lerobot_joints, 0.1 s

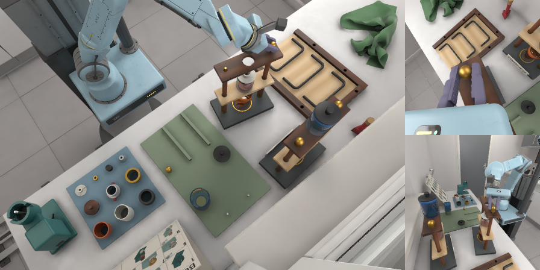R joints -72 28 -53 83 51 57 101, 526 440 330, 36 67 -65, 88 -47 0, 20. Torso joints 459. Base. Camera 853 -21 1055, -31 18 -93, 61 79 -5
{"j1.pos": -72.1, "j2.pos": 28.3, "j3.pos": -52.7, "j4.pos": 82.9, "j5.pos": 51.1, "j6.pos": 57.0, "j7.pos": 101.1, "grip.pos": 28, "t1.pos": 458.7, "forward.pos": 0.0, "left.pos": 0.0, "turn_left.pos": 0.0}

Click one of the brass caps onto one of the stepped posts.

{"j1.pos": -72.0, "j2.pos": 28.3, "j3.pos": -52.4, "j4.pos": 83.6, "j5.pos": 51.8, "j6.pos": 56.4, "j7.pos": 100.5, "grip.pos": 0, "t1.pos": 458.8, "forward.pos": 0.0, "left.pos": 0.0, "turn_left.pos": 0.0}
